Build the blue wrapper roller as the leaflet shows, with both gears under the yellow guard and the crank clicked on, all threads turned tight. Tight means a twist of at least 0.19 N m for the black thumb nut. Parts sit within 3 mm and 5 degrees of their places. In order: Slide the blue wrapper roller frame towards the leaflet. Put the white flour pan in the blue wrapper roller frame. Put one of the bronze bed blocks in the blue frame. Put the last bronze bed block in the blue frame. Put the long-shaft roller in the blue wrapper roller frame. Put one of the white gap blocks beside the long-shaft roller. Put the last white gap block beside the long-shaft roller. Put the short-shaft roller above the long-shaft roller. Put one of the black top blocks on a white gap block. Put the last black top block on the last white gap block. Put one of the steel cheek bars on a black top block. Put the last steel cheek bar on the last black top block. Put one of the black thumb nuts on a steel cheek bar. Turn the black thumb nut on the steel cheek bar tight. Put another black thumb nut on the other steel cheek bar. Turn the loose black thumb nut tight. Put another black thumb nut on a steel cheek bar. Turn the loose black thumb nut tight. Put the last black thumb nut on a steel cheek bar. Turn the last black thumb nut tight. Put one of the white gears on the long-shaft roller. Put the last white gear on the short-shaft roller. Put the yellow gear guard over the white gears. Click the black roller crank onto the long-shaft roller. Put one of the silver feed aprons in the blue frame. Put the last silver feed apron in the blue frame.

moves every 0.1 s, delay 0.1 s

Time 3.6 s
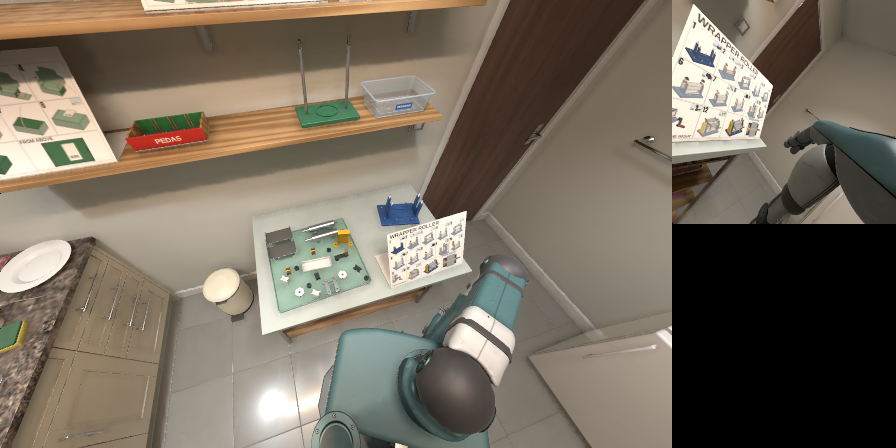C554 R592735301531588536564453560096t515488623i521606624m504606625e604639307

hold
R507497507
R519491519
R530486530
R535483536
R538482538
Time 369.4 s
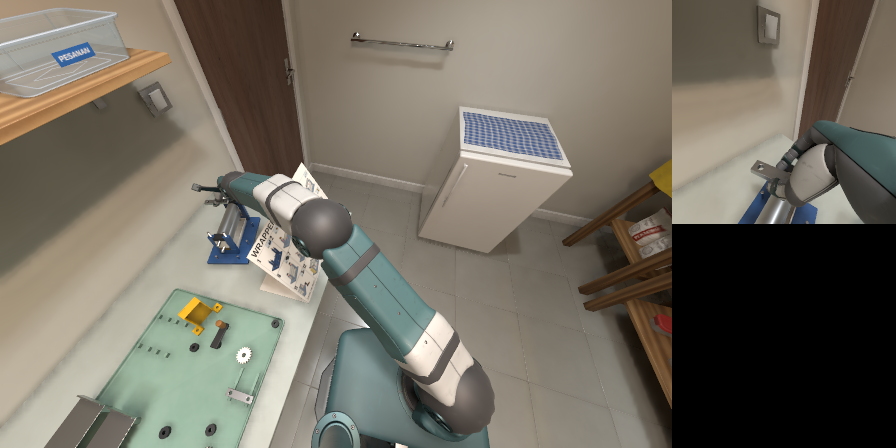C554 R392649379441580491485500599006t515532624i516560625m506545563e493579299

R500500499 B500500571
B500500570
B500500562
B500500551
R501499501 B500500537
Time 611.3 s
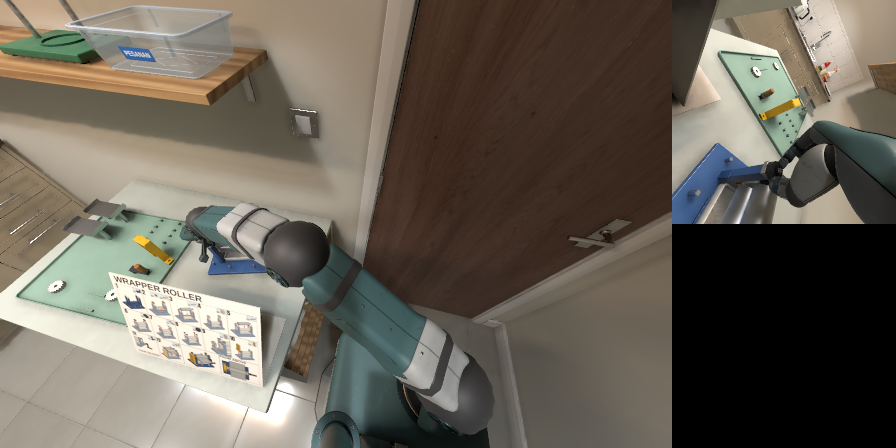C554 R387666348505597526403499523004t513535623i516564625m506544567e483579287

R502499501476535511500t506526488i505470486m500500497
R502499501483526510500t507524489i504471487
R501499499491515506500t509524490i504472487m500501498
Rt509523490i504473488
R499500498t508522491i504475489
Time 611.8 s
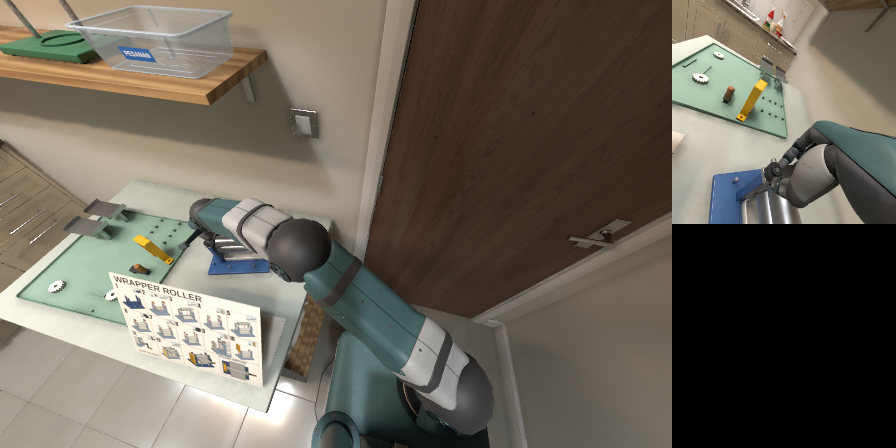C554 R388666348495600493424500565003t512535622i515563624m506544563e483581289

Rt507521491i504476490
R500500499t508520492
Rt511519493i496475489
R500499499i505477491
hold
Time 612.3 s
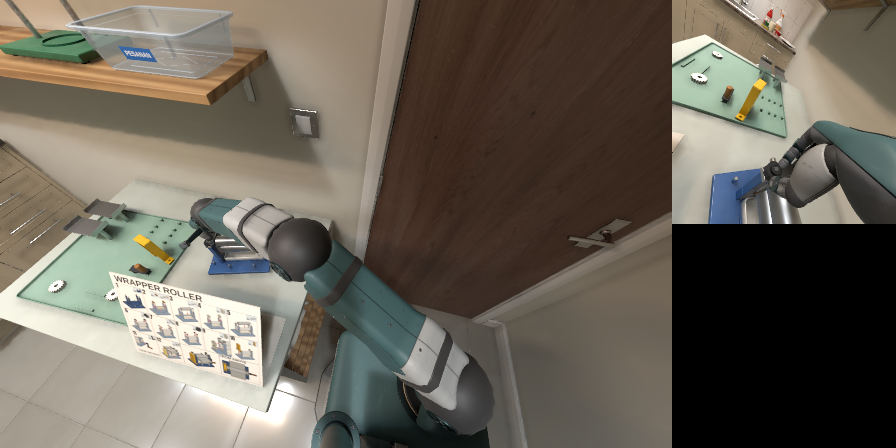C554 R388666349495600494424500565004t516534623i515562624m506545563e483581290

hold
hold
hold
R497500496t504513495i500485494
R497500495t501502499i500497499
R497500495t500498500i500502500
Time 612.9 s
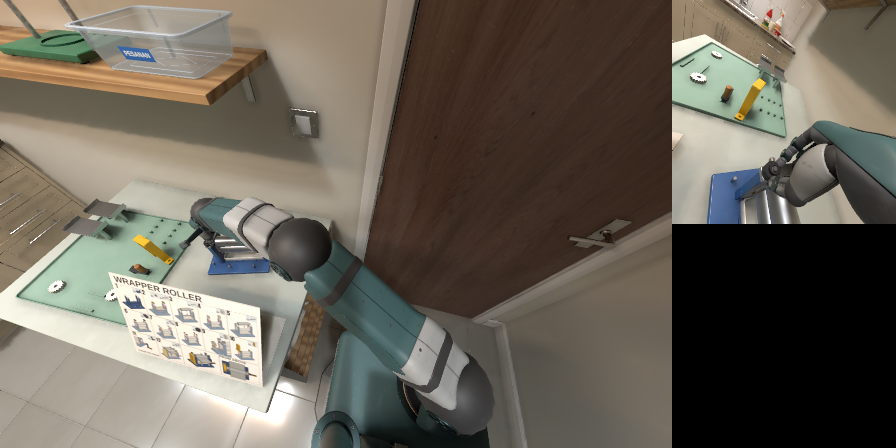C554 R388666349495600493424500565004t515534623i519562625m506545563e483581290

R497500495500499500500t501497500i501503500
Rt502496500i501504500
R499500498501498499500
R499500498504493497500
R499500499509485494500t500496500i499500500m500499504
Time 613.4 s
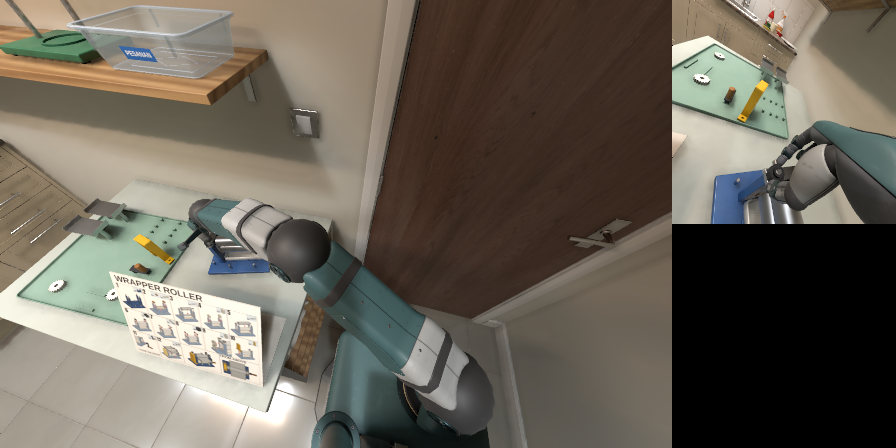C554 R388666348495600494423500564012t516529623i520568625m506545563e483581290

R499500497517474491500t499495501i497501500m500499506
R500500495524464489500i497501500m500500507
R500501494529461490500i497502500m500500506
R501501494531464494500m500500505
R501501495526473497500m500500504
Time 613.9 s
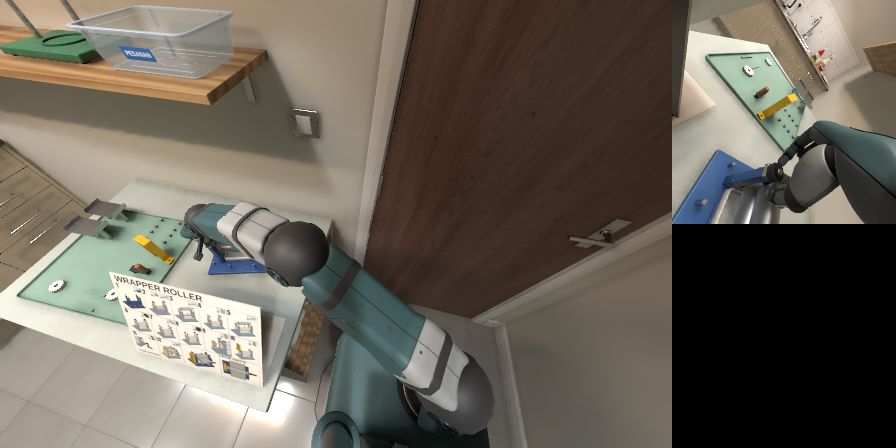C554 R388666347505596528402499520017t515524624i516569625m506544570e482580287

R501501496518483499500t500499500
R501501498509492500500
hold
hold
R500500500500500500500t500505500i499496500
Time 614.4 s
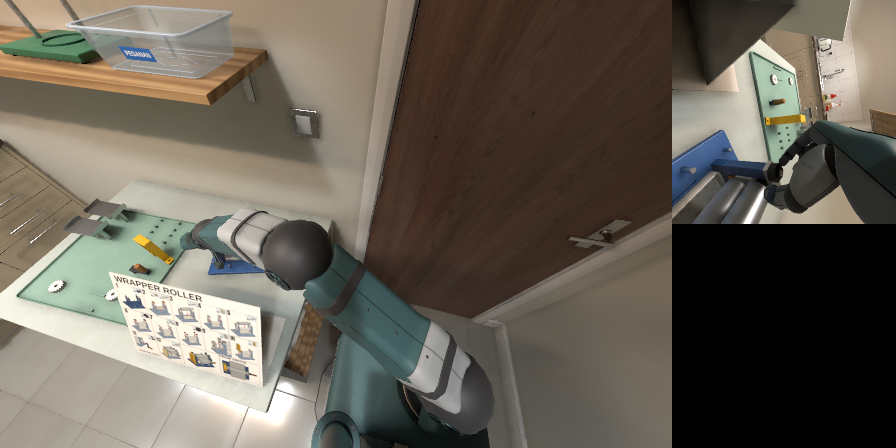C554 R387666347495584554400500492019t515523624i516570625m506544574e484575285

R500500500t500503500i500497500
Rt502517496i502484496m500500498
Rt500503500i500496500m500500501
Rt500501501i500502501
Rt501510497i502488496m499500500
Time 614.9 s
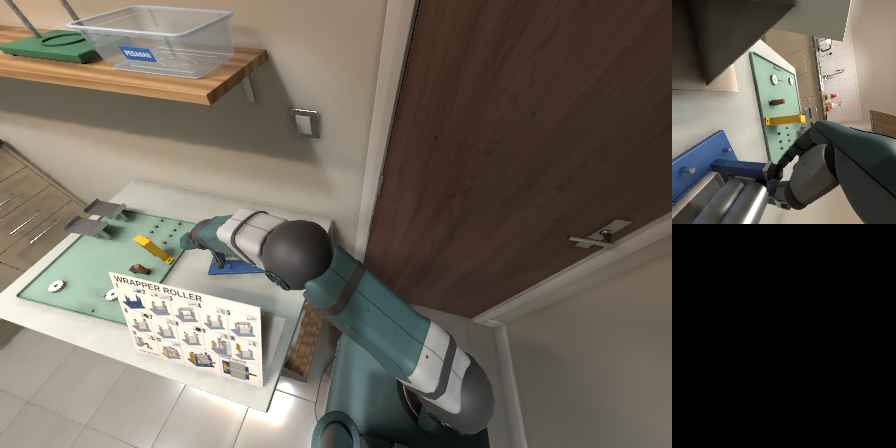C554 R387666347495584554400500492009t516530623i516566625m507544573e484575285

Rt503528489i505471488m500500497
Rt505539479i507460478
R501499500499501500500t504535483i507464482m500500497
R500499501495504500500t503529487i506469486m500500497
R500499502489510500500t501521492i504475490m500500497
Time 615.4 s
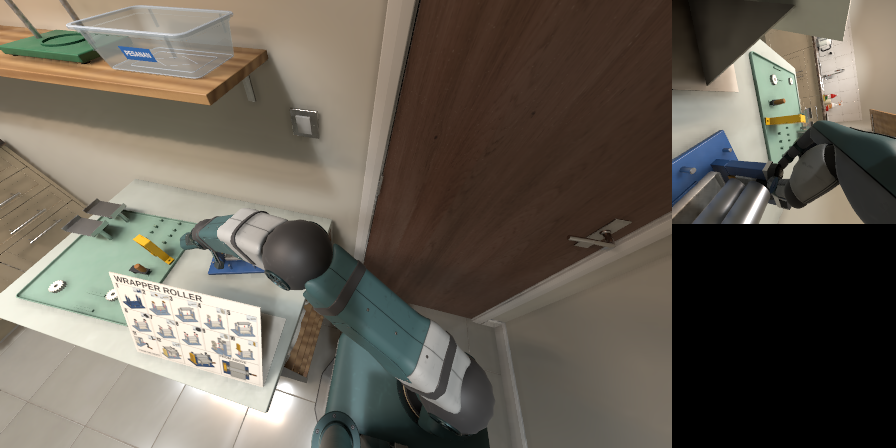C554 R387666347496584554400500492006t516533623i515565624m506544571e484575285

R501502503479519501500t503512496i503484494m500500497
R501502505472529503500t503515494i503482493m500500497
R501503506469537507500t504516493i504481492m500500497
R502503506470540510500t504517493i504479491m500500497
R503504504476535510500m500500497
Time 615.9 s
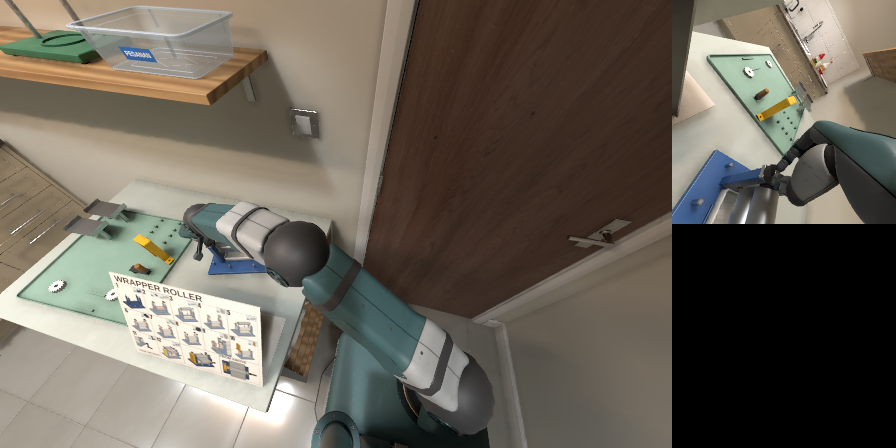C554 R387665347505598519405498532000t513539621i516559624m507544566e482580288

R503505502484525509500t505516493
R502505499492514505500t505515494i499481492m500501498
hold
Rt507512495i499483492
Rt506510496i501485493
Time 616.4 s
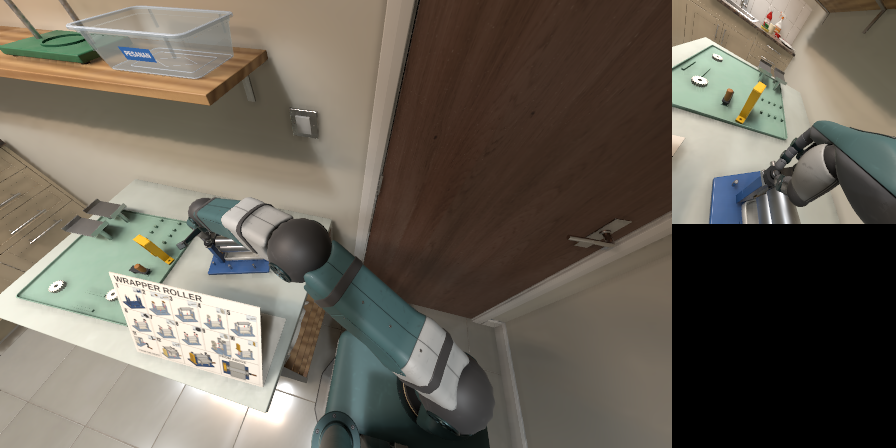C554 R387665348494600494424499565000t510540621i518559624m507545563e483581290

R500500500500500500500t506508497i501488495
hold
hold
hold
R500500500
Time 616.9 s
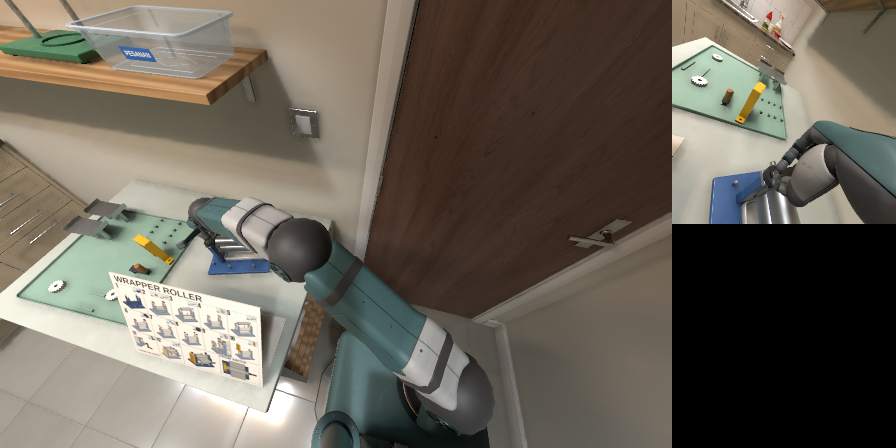C554 R387665348494600494424499565000t513538621i516559624m507545563e483580289

hold
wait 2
Rt503509497
R500502499t503506498i502491496m500500501
R501505499500500499500t502497501i500499500m500498504
Rt502488502i500508501m500497507
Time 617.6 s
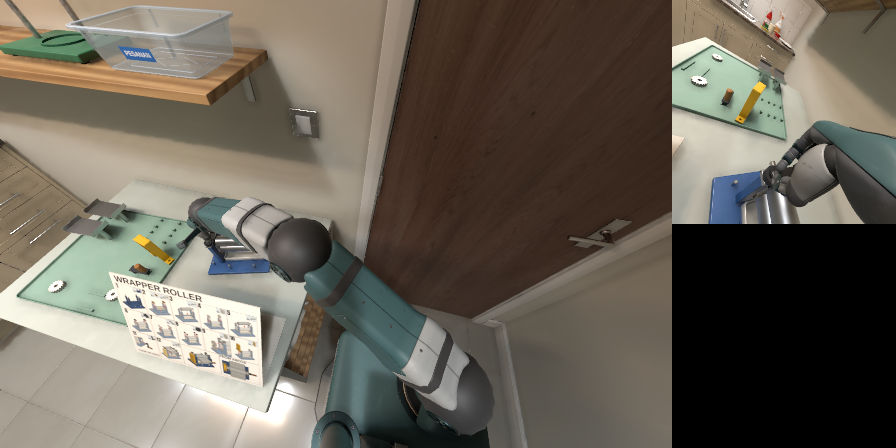C554 R387665348494600494424499565000t514538621i516559624m507545563e483580289

Rt501485503i499511502m500499510
R500505499500499499500t501485503i499512502
R500504499501498499500t500493501i499513502
R499505499504493496500t500498500i499513502
R498501499508486494500i500504501
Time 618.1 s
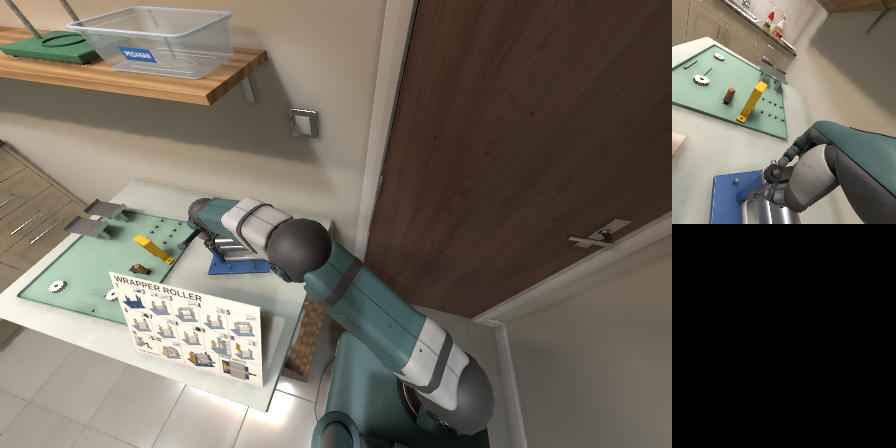C554 R388666348495600494423500564019t515522625i515570625m507543573e483581290

R499499496516474491500i500498500
R499500494524464489500i500496499
R500501494530461490500
R501501495531464494500i500498500
R502501495526473497500
